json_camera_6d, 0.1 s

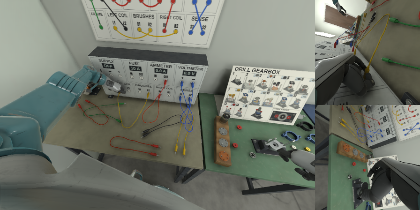R 468 209 417, 35 44 83, -47 -68 56, 11, tips 18 28 106, 17 66 108, 6 43 74. L -244 -87 794, 16 20 97, -94 -25 21, 0, tips 21 -39 102, 19 -58 107, 6 -45 63. Base. Head 21 51. Camera 618, 0 -64 -77
{"right": {"position": [0.468, 0.209, 0.417], "rotation": [-0.814, 0.580, 0.031, -0.467, -0.685, 0.560], "gripper": 0.011, "thumb": [0.018, 0.028, 0.106], "index": [0.017, 0.066, 0.108], "middle": [0.006, 0.043, 0.074]}, "left": {"position": [-0.244, -0.087, 0.794], "rotation": [-0.288, 0.945, -0.153, -0.945, -0.255, 0.206], "gripper": 0.000, "thumb": [0.021, -0.039, 0.102], "index": [0.019, -0.058, 0.107], "middle": [0.006, -0.045, 0.063]}, "base": [0.000, 0.000, 0.000], "head": [0.370, 0.882]}

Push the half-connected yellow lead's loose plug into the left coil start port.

{"right": {"position": [0.468, 0.208, 0.419], "rotation": [-0.814, 0.580, 0.030, -0.467, -0.684, 0.561], "gripper": 0.011, "thumb": [0.018, 0.028, 0.107], "index": [0.017, 0.066, 0.107], "middle": [0.006, 0.043, 0.073]}, "left": {"position": [-0.243, -0.090, 0.796], "rotation": [-0.286, 0.946, -0.154, -0.946, -0.253, 0.205], "gripper": 0.000, "thumb": [0.021, -0.060, 0.091], "index": [0.024, -0.034, 0.090], "middle": [0.006, -0.045, 0.063]}, "base": [0.000, 0.000, 0.000], "head": [0.370, 0.882]}
